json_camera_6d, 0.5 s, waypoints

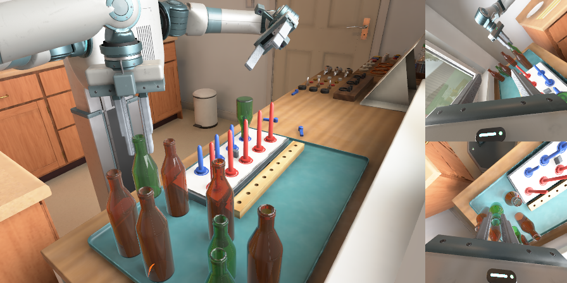R -146 11 584, 5 88 47, 99 -11 10, 26. L 132 -232 772, -40 64 -66, -58 38 72, 88. Base. Camera 498, -5 -88 -47
{"right": {"position": [-0.146, 0.011, 0.584], "rotation": [-0.135, -0.461, 0.877, 0.990, -0.106, 0.097], "gripper": 0.026}, "left": {"position": [0.132, -0.232, 0.772], "rotation": [-0.709, -0.669, -0.223, -0.582, 0.376, 0.721], "gripper": 0.088}, "base": [0.000, 0.000, 0.000]}

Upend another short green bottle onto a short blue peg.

{"right": {"position": [-0.131, -0.100, 0.544], "rotation": [-0.203, -0.498, 0.843, 0.962, -0.260, 0.078], "gripper": 0.001}, "left": {"position": [0.132, -0.232, 0.772], "rotation": [-0.708, -0.670, -0.224, -0.583, 0.376, 0.720], "gripper": 0.088}, "base": [0.000, 0.000, 0.000]}
